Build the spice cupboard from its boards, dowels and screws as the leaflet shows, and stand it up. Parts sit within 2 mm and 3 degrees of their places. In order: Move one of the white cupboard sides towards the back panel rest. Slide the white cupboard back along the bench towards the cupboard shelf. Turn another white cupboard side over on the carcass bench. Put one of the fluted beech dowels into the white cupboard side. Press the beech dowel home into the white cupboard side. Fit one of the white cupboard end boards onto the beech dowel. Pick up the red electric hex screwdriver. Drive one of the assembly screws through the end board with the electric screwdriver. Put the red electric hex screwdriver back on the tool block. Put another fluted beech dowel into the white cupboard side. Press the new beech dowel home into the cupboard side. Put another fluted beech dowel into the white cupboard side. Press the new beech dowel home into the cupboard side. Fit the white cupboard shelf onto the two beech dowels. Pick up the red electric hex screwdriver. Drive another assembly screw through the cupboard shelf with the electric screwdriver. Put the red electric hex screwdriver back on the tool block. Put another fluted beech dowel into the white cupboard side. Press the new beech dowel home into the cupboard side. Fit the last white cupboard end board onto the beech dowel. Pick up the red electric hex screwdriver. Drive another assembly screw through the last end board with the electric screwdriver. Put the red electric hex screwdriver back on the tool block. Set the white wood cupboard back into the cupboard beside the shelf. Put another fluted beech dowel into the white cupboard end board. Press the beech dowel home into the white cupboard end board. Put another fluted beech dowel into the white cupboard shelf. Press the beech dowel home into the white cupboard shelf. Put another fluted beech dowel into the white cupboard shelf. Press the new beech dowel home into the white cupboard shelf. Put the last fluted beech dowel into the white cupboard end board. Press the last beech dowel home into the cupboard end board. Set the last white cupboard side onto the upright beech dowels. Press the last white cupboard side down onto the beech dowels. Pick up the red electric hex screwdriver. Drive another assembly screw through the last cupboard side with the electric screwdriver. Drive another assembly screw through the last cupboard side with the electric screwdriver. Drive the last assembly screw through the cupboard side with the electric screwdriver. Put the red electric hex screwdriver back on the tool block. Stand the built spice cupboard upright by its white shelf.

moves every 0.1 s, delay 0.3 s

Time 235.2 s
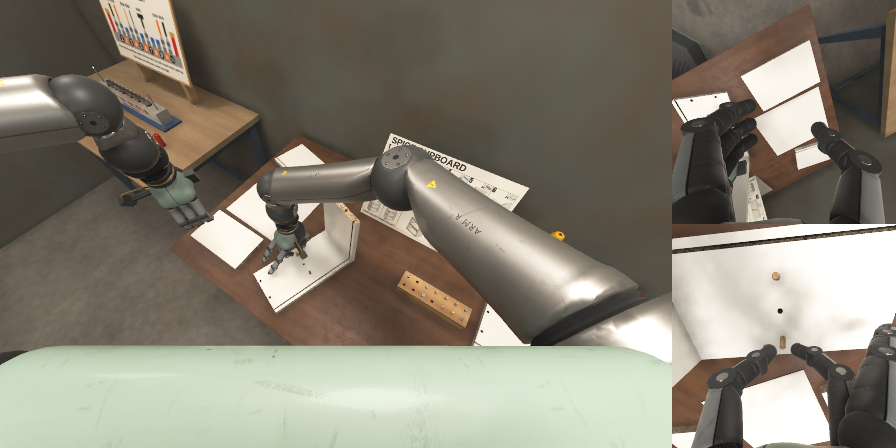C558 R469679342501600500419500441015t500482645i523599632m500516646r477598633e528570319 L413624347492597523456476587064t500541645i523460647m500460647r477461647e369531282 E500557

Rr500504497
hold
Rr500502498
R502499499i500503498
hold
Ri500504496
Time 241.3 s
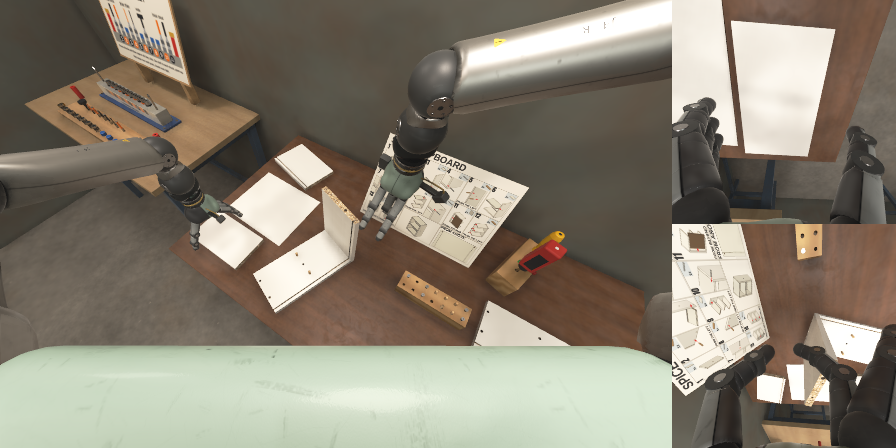C558 R540619345505599514440514421021t500480645i523602629m500519647r477603629e596515312 L404670360501600501443502418126t500583641i523419642m500419642r477419643e380558300 E500557

R563499502504494497500e541510464
R560500501503494497500e539519465
R553501501502494497500e533524469
R537508501502496498500
R519513501
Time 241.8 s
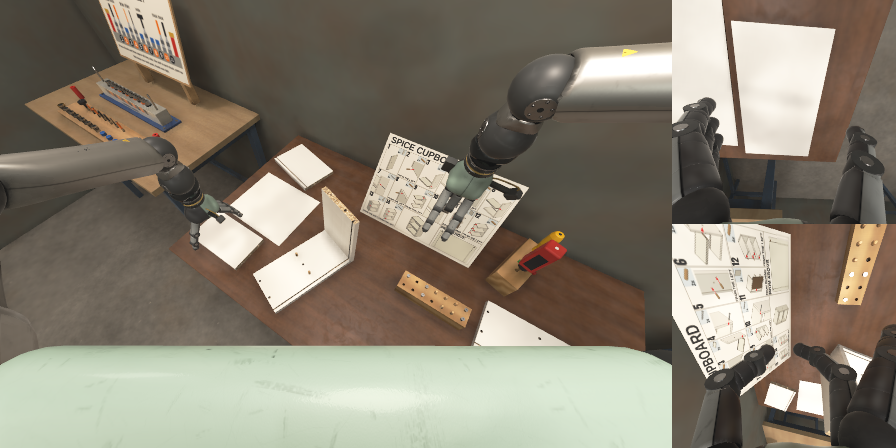C558 R574619347507598521452522415021t500480645i523602629m500519647r477603629e622519294 L404670360501600501443502418126t500583641i523419642m500419642r477419643e380558300 E500557

R506509500
R500502499500500499500
hold
hold
hold
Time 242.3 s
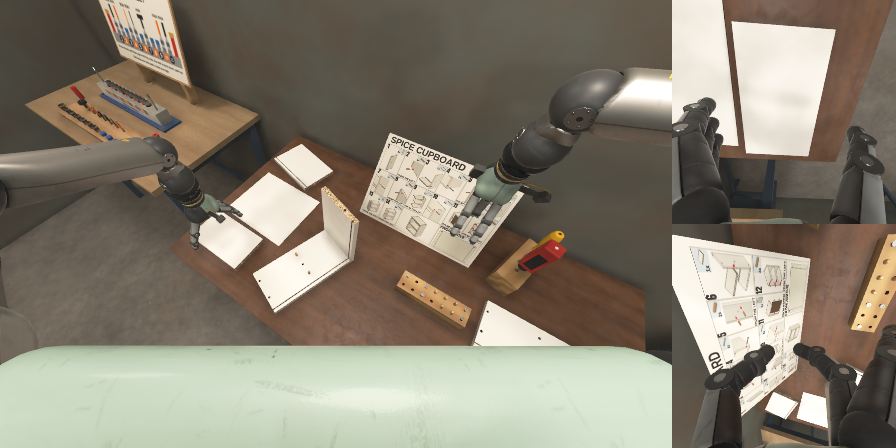C558 R588623348508597523456524413021t500480645i523602629m500519647r477603629e633528284 L404670360501600501443502418126t500583641i523419642m500419642r477419643e380558300 E500557

hold
hold
hold
R499500499 L501499499
L501499499
R500499499
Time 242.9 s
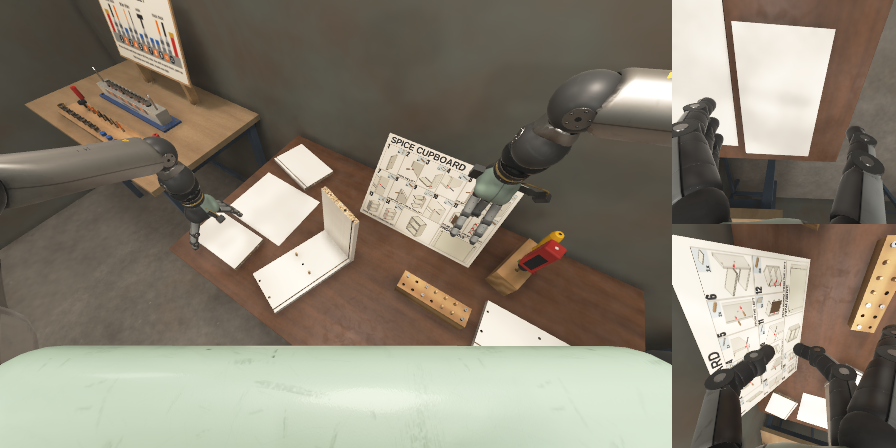C558 R588623348508597523457525413021t500480645i523602629m500519647r477603629e633528284 L404670360501600501443502418126t500583641i523419642m500419642r477419643e380558300 E500557

hold
L500504500
L500513501
L501522503501499500500
L501529505502499500500
L501529503
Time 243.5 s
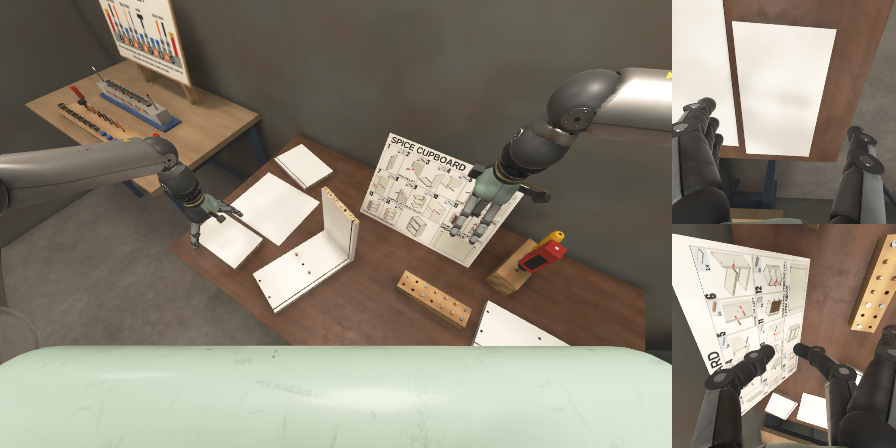C558 R588623348508597523457525413021t500480645i523602629m500519647r477603629e633528284 L404671360501600501443502418126t500583641i523419642m500419642r477419643e380559301 E500557

L501523501
L501517500e510509506
L500513499
L500508499
hold
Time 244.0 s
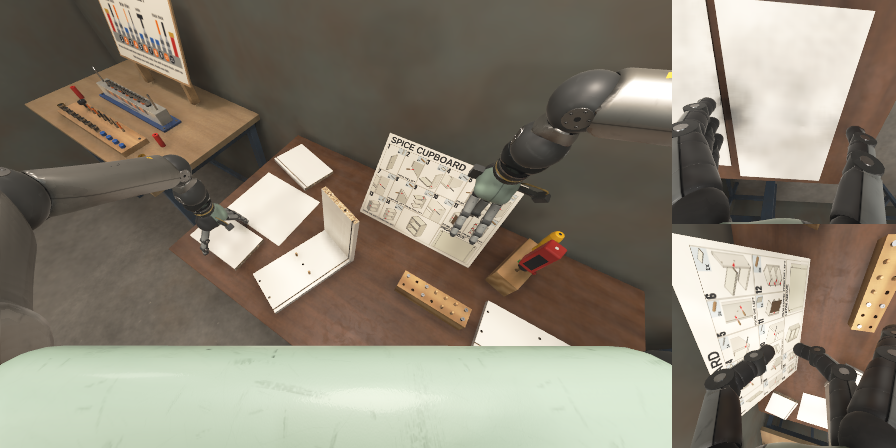C558 R588623348508597523457524413021t500480645i523602629m500519647r477603629e633528284 L405685362501600502443502418126t500583641i523419642m500419642r477419643e385567304 E500557

hold
hold
Lt500495503i500503502m500503502r500504502
Lt500492504i500506504m500507504r500507504
Lt500489504i500509504m500510504r500510504
Lt500490502i500511503m500512503r500512502
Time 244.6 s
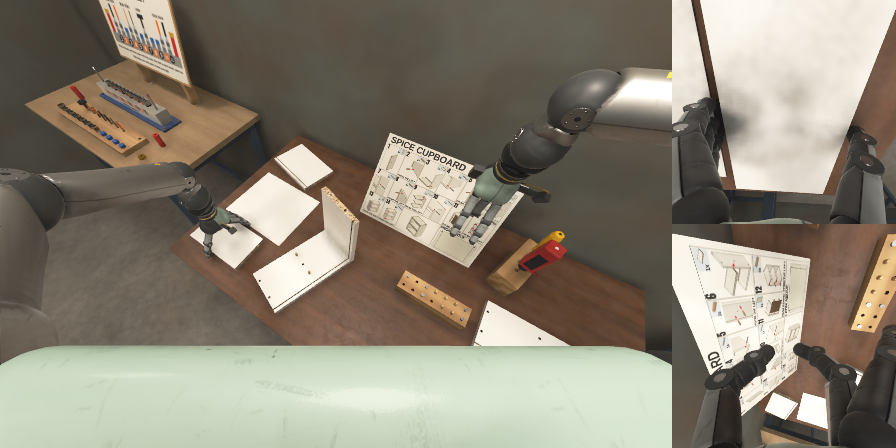C558 R588623348508597523456525413021t500480645i523602629m500519647r477603629e633528284 L405689362501600502443503418126t500583641i523419642m500419642r477419643e387569305 E500557

Lt500503498i500512501m500511501r500505500
Lt500496502i500502501m500505502r500504502
Lt500475508i500508504m500511505r500512505
Lt500453509i500515505m500519506r500521506
Lt500448508i500522506m500524506r500525506
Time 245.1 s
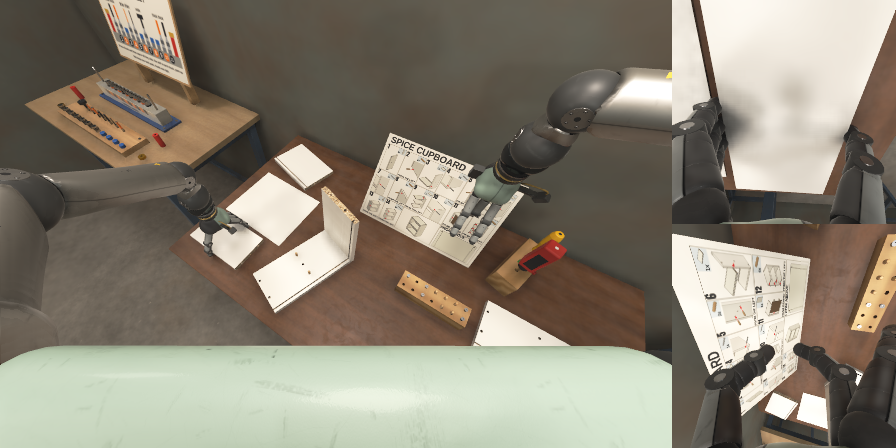C558 R588623348508597523456524413021t500480645i523602629m500519647r477603629e633528284 L405689362501600502443503418126t500578642i523428646m500429646r477429646e387569305 E500557

Lt500445507i500527505m500530504r500530504
Li500528505r500531504
Lt500445506i500527505
Lt500445507r500528504
L500498499
